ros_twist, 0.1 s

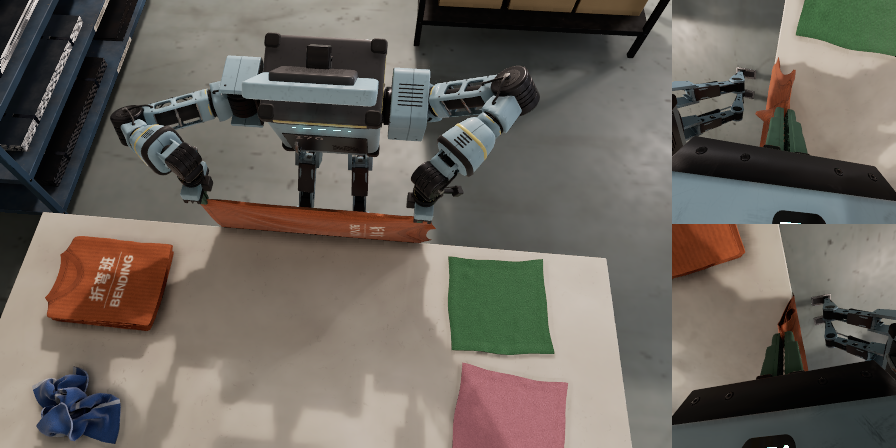R 365 -328 1075, -2 0 -100, -100 1 2, 5. L 371 301 1075, -2 -1 -100, 100 -1 -2, 3. Base. Camera 1093 172 2418, -45 -7 -89, -10 99 -3

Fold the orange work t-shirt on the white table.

right_twist: {linear: {x: -0.003, y: 0.000, z: -0.046}, angular: {x: 0.02, y: -0.03, z: 0.00}}
right_gripper: {position: 0.006}
left_twist: {linear: {x: -0.004, y: -0.002, z: -0.051}, angular: {x: 0.03, y: -0.05, z: 0.00}}
left_gripper: {position: 0.000}
cmd_vel: {linear: {x: 0.000, y: 0.000}, angular: {z: 0.00}}
